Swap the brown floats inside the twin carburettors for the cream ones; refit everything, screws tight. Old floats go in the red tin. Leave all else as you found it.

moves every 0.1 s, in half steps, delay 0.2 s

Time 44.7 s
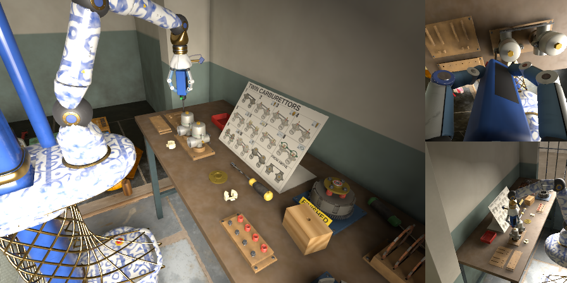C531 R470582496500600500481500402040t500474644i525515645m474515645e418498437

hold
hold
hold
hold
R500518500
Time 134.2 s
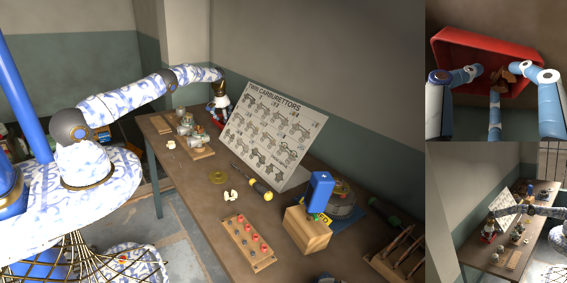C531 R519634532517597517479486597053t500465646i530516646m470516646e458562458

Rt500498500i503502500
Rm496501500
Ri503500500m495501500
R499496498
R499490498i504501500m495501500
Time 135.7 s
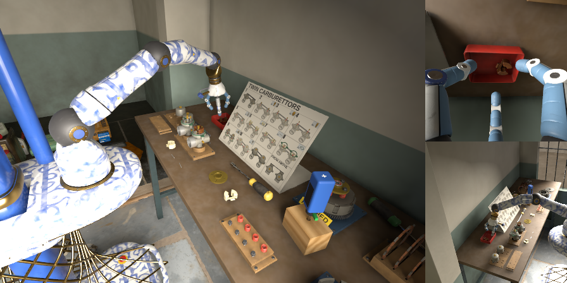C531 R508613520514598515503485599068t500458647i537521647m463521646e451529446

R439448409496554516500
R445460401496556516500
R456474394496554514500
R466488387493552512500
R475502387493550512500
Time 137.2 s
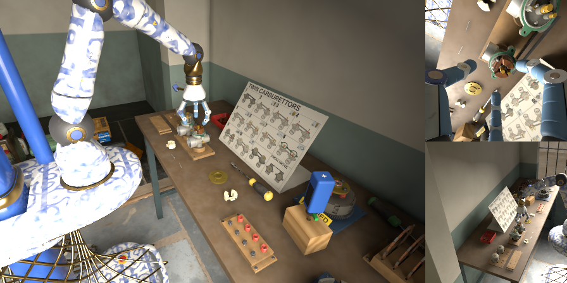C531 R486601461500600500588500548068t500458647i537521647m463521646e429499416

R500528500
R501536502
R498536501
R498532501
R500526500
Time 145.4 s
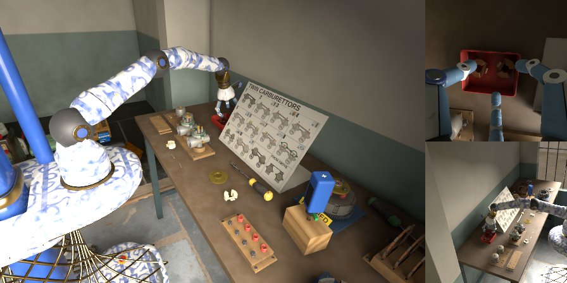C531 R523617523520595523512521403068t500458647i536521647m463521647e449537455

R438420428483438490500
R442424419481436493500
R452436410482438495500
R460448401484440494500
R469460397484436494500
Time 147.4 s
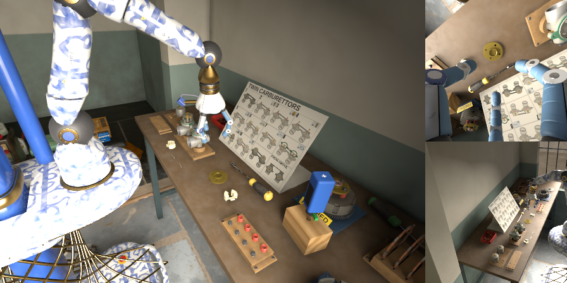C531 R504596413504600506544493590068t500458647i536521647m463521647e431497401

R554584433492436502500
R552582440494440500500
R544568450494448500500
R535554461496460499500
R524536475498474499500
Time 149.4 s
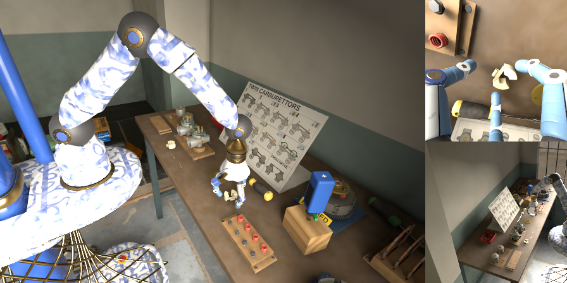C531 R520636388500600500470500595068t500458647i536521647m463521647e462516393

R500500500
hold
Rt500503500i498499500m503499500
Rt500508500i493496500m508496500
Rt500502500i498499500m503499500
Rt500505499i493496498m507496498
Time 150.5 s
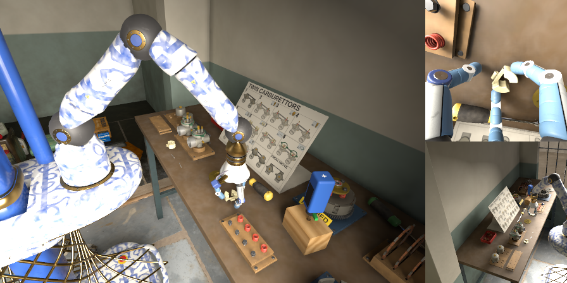C531 R520637388500600500470500595052t500466646i530517646m470517647e462517393

hold
Rt500505499i492496498m509496498
hold
Rm508498498
hold
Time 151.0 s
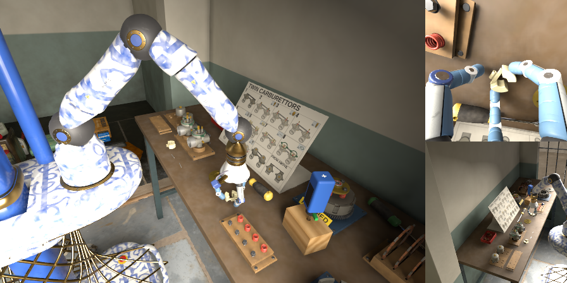C531 R520637388500600500470500595044t500472645i529513646m472513646e462517393

R500496500t500496502i498503501m501503501
R500484500i498504501
R500468500m501504501
R500456500i497502500m502502500
R497452503500502500500i497501500m503501499
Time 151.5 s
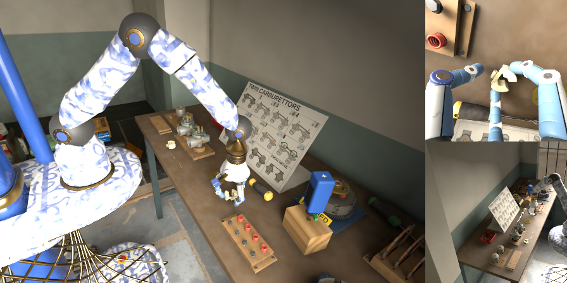C531 R520634388500600500470500595049t500469646i529517647m471516647e460515393

R486448518500510500500i496500500
R469446538500518500500m504500499
R452446559500528500500i496499499m504499499
R439446573501534502500i495498499
R433446581501538502500m505498499
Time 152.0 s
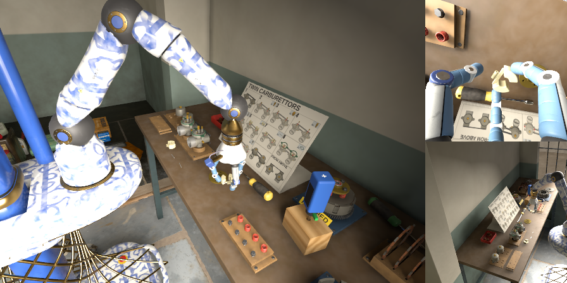C531 R514619396501600500482500598050t500469646i529518648m471517647e449506398

R432446585501540502500i495498498
R433448587501542502500i495498498
R435452589501542502500m506498499
R439458594501542502500
R442464599501544502500
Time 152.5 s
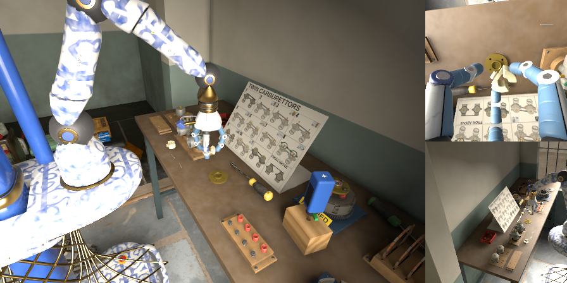C531 R496605419501600500520500598049t500469646i528516647m471516647e429497404

R446472604501544502500i494499498m506499498
R452478609502542501500m507499498
R458488611502540501500i494499499
R461496615501540502500
R468502617500540500500i493499499
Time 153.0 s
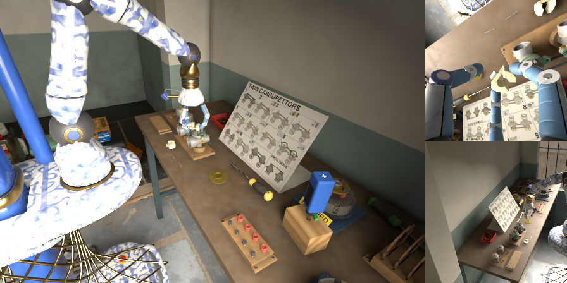C531 R482598447500600500557500582048t500469646i528516646m472516647e422495409

R472508616502540499500m507499498
R475510611502538501500
R477510602502534501500
R483512581502530499500i492499498m507499498
R487512558502522499500m508499498
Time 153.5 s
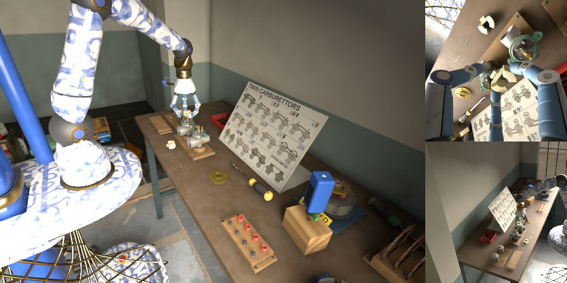C531 R474600478500600499582501557048t500469646i529516647m472516646e427500422

R493518533502512499500
R498522515
R502516506i491499498
hold
hold
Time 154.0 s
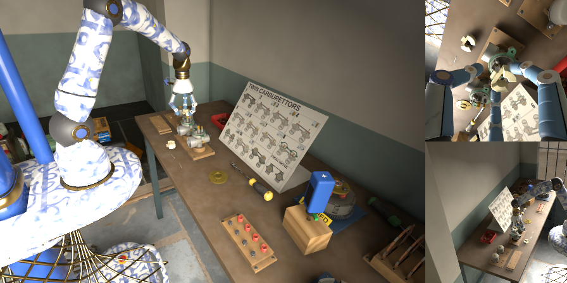C531 R472605487500600499588500548048t500469646i529516647m472516646e429503429

Rm508500499
R500500500502500499500
R501504498504500501500i490499497m509500498
R503510497506498500500m509499498
R503518495506498500500
R501522496
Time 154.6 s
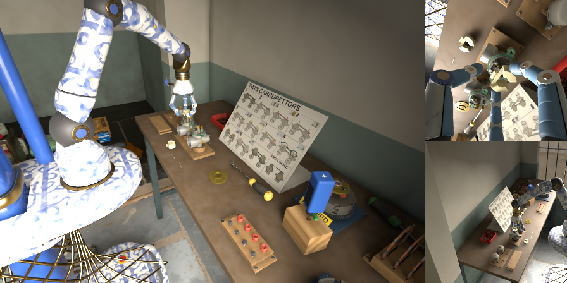C531 R472605486500600502588499548048t500469646i528516647m472516647e429503428

R501520498m510498498
R500514500
R500506500m510498497
R500502500i490499498
R499502502m511498497
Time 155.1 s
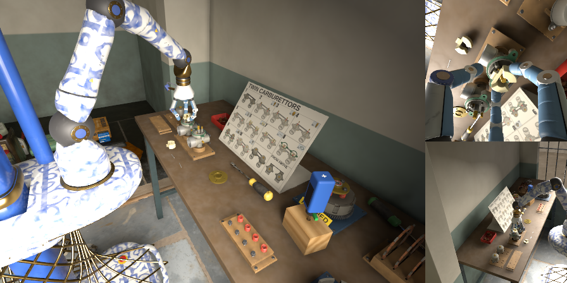C531 R472610486500600504587498549048t500469646i528516646m472516647e430504428

R499502504
R497502505
R497502505
Rm511498497
R498502501
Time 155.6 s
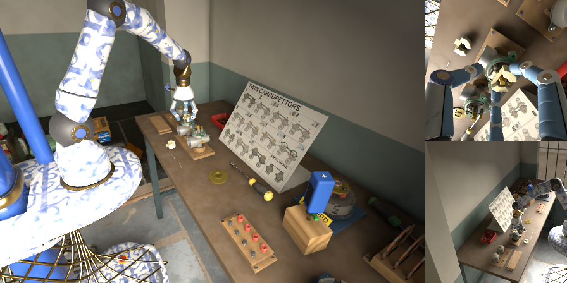C531 R472611487500600504587498549048t500469646i528516647m472516647e430504429

R499502498
R501502498
R501504498m512497496
hold
hold
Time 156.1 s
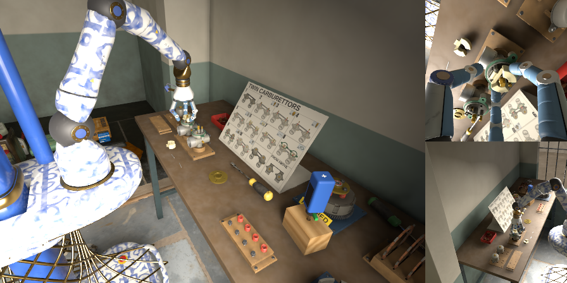C531 R472611487500600504587498549048t500469646i528516647m472516647e431504429

Ri489499497m512498497
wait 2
R500500500t500494500i494502497m507502497
Rt500489500i499505498m502505498
Ri501506498m500506498
Ri502505499m498505499
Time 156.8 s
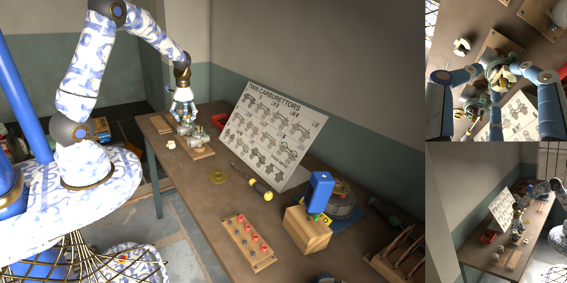C531 R472612487500600504587498549051t500466647i529517646m472516646e431504429

Ri503503499m497503500
Ri504501500m495502501
R500490500i505499501m494500501
R500472500i504499502m495499502
R496456501
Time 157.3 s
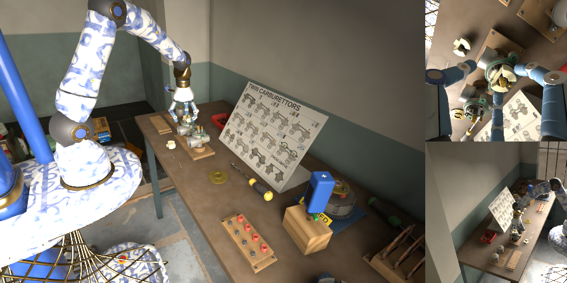C531 R472612487500600504587498549064t500458646i532522645m468522645e430504429

R491448505i501499501
R474452518
R448460535500502500500
R425472552
R411482562
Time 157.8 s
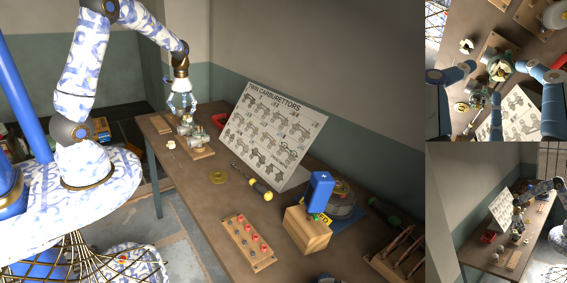C531 R468600489500600504587498548068t500458646i536521647m464521647e425501426

R406494566500502500500
R402506567502502499500
R406526564
R417548559502500499500
R432562548
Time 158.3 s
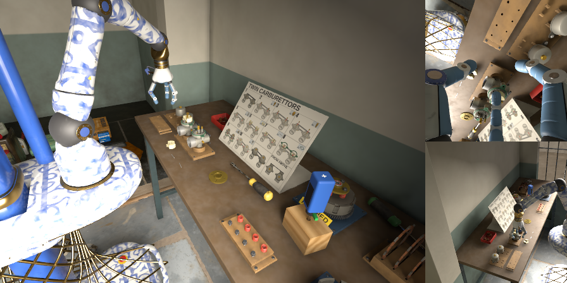C531 R443598507501600504588497547068t500458646i536521647m464521647e419503434

R448564535502502499500
R465554524
R480538516
R488522508
hold
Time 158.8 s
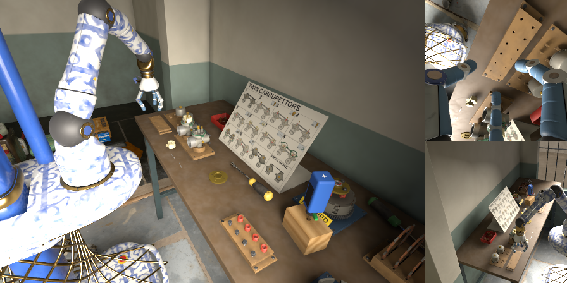C531 R428613517501600504589497546068t500458646i536521647m464521647e416509445

hold
hold
hold
B500497500
B500489500
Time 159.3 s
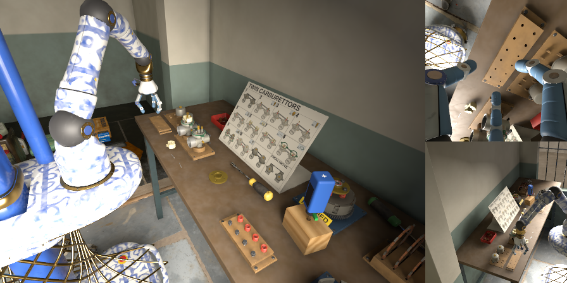C531 R427615517501600505589497546068t500458646i536521647m464521647e416509445

B499478500
B499467500
R501498498 B499457500
B499450501
B499445501
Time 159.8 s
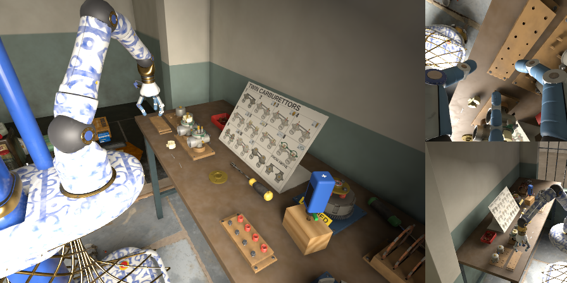C531 R434615506501600505589497546068t500458646i536521647m464521647e423509433

B499443500
B498444500
B498448501
B499453501
B499461500
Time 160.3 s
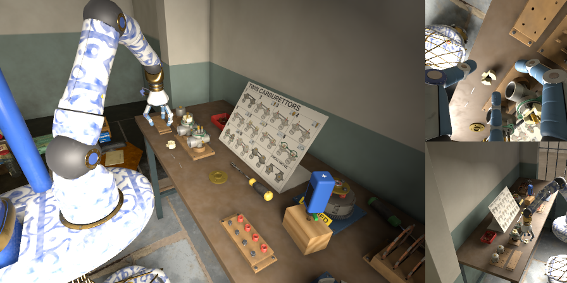C531 R448615479501600505589497546068t500458646i536521647m464521647e437509407

B499471500
B500482500
hold
hold
hold
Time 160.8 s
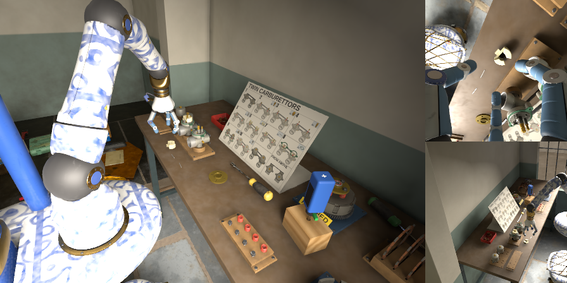C531 R455615467501600505589497546068t500458646i536521647m464521647e444509395

hold
hold
hold
R500502500
R500512500
R499522502
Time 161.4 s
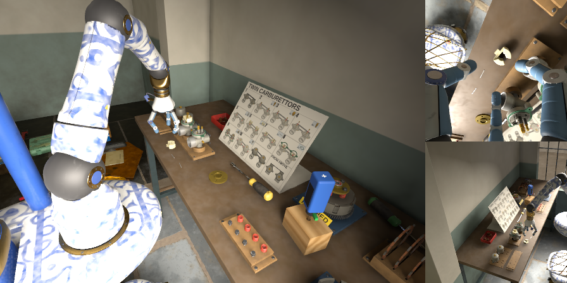C531 R455615468501600505589497546068t500458646i536521647m464521647e444510395

R497534505
R499538502
R499532502
R499522502
R501512502
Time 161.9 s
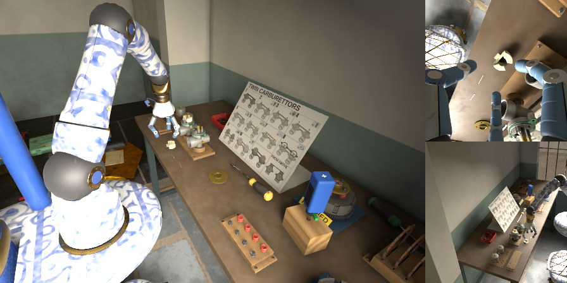C531 R454623468501600505589497546068t500458646i536521647m464521647e444513399

hold
hold
hold
R498512501
R497524503
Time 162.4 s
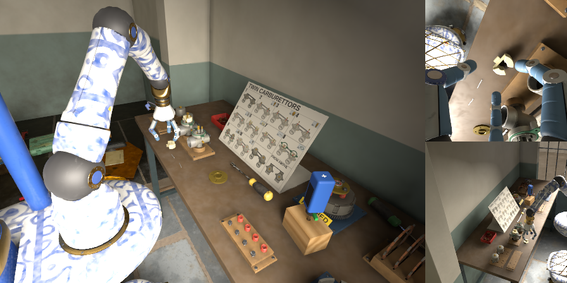C531 R454625469501600505589497546068t500458646i536521647m464521647e444514400

R495530505500502500500
R496530507
R497528505
R499526502
R500524500
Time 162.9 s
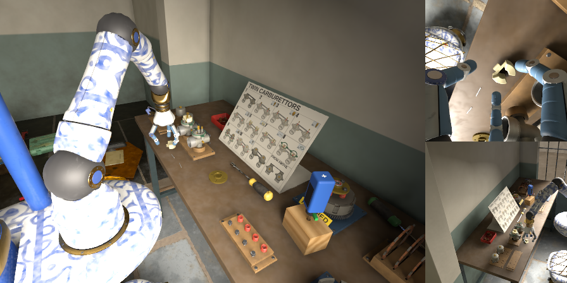C531 R453633470501600505589497546068t500458646i536521647m464521647e445517404

R500520500
R501512502
R500504500
hold
hold
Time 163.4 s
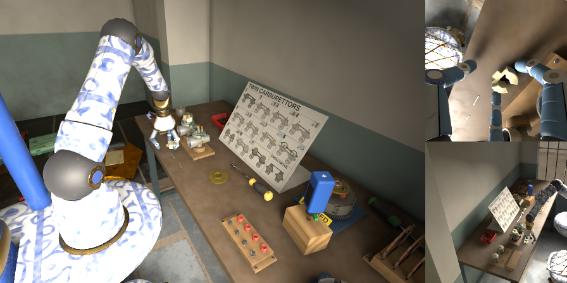C531 R453637470501600505589497546068t500458646i536521647m464521647e445520406

Rt500503500i497498500m503498500
Rt500508500i495497500m505497500
Rt500510500
Rt500505500i495497500m505497500
Rt500503500i495497500m505497500
Rt500503500i495497499m505497499
Rt500507498i492496497m508495497
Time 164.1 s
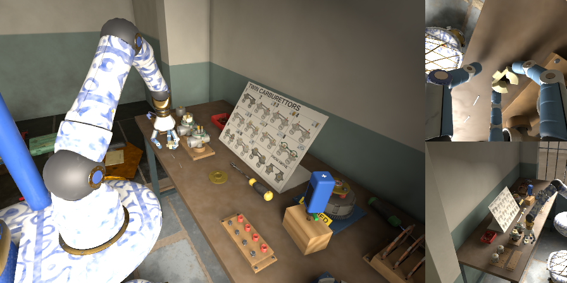C531 R453637470501600505589497546053t500467646i530517647m470518647e445520406

Ri492496497m508495497
R500496500t500498500i498500500m502500500
R500482500
R499466498i498502501m502502501
R499454498t500499501m503501500
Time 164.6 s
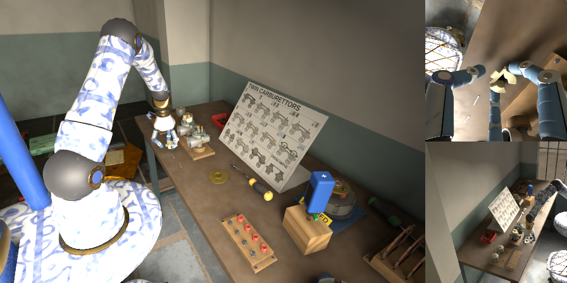C531 R453636470501600505589497546047t500471645i529515646m471515646e445519406

R501446498i497501500m503501500
R507434496500498500500
R517420493500494500500i496500499m503500499
R527402492500490500500i496499499m504500499
R539392489498488501500m504499499
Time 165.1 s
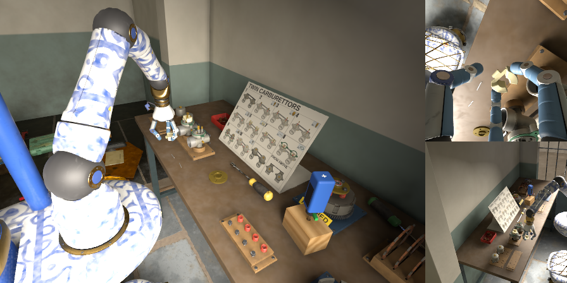C531 R454621469501600505588496547050t500469647i529517647m471517647e444511398

R557400482498486501500
R578420476500486500500i495498499m505499499
R594460474500486500500
R599498475498488501500
R581524479498490501500m505499498
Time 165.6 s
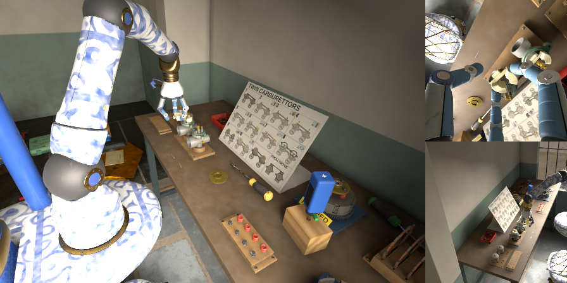C531 R470597465501600506582496557049t500469647i529516647m471517647e449505387

R558530484500494500500m506498498
R530532489i494499498
R513530496
R504518499
hold
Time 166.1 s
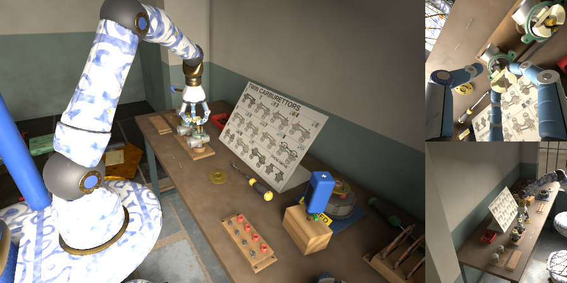C531 R486603461499600505578497562048t500469647i528516647m472516647e456508389

hold
R500500500i494499499m507499499
R500502500500498500500
R502506499499496498500i493499499
R502512499501496498500m507499498
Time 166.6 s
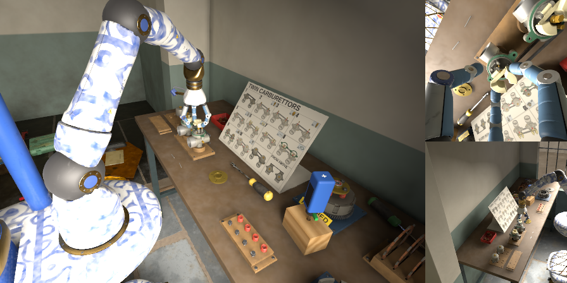C531 R486605461500600505578497562048t500469647i528516647m472516647e456509389

R502520499i493499498
R503522497
R501518498i492499498m507500498
R499512498
R500506500
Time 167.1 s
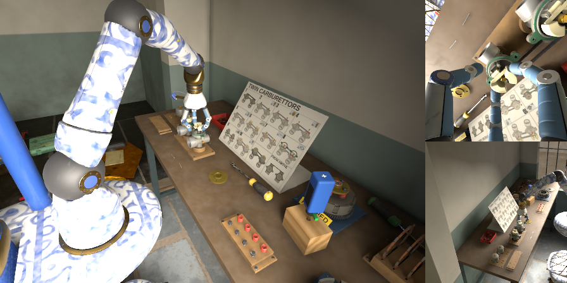C531 R487609460501600506577496564048t500469647i528516647m472515647e457510390

R500504500m508500498
R499502502
R497502505i492499498
R497502505
R499502504i491499498m508499498
